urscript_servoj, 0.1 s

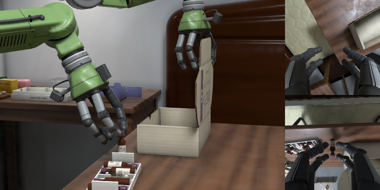R joints -56 -37 48 84 128 95 118, 352 31 61, 47 0 -88, 0 100 0, 18, tips 18 -17 146, 18 17 146, -18 18 146, -18 -18 146. L joints 34 -11 73 43 52 -129 74, 468 432 169, 10 -5 -99, -49 -87 0, 52, tips 18 34 147, 18 -34 147, -18 -34 146, -18 34 147. Torso joints 776. Base. Camera 661 -846 286, -26 95 -16, 96 27 0
servoj([-0.9805, -0.6460, 0.8392, 1.4735, 2.2296, 1.6645, 2.0671]) # right
rq_move(218) # right
set_thumb([0.018, -0.017, 0.146]) # right
set_index([0.018, 0.017, 0.146]) # right
set_middle([-0.018, 0.018, 0.146]) # right
set_ring([-0.018, -0.018, 0.146]) # right
servoj([0.5963, -0.1873, 1.2809, 0.7553, 0.9078, -2.2516, 1.2987]) # left
rq_move(149) # left
set_thumb([0.018, 0.034, 0.147]) # left
set_index([0.018, -0.034, 0.147]) # left
set_middle([-0.018, -0.034, 0.146]) # left
set_ring([-0.018, 0.034, 0.147]) # left
set_torso([0.776])
set_base([0.000, 0.000, 0.0000])

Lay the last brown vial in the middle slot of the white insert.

servoj([-0.9758, -0.6397, 0.8295, 1.4681, 2.2373, 1.6499, 2.0728]) # right
rq_move(236) # right
set_thumb([0.018, -0.012, 0.146]) # right
set_index([0.018, 0.012, 0.146]) # right
set_middle([-0.018, 0.013, 0.146]) # right
set_ring([-0.018, -0.013, 0.146]) # right
set_base([0.000, 0.000, 0.0001])
